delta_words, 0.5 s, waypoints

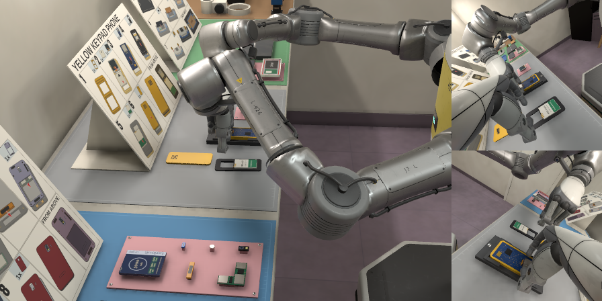R -17 717 1233, 11 99 -2, -13 0 -99, 15, tips 16 29 122, 18 73 123, 7 47 80, -11 44 71. L -24 676 1103, 8 100 -2, -10 -1 -99, 16, tips 16 -28 122, 18 -73 124, 7 -47 80, -11 -44 71. Base. Camera 740, -2 53 85, 100 4 0

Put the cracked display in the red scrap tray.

R left 1 down 2 tipaway 0 close 7t501502500i501491500m500500500r500500500 L right 21 up 12 near 21 tipaway 1 cw 1 tipleft 4 close 9t501492499i501508498m500500499r501500499 B500500500
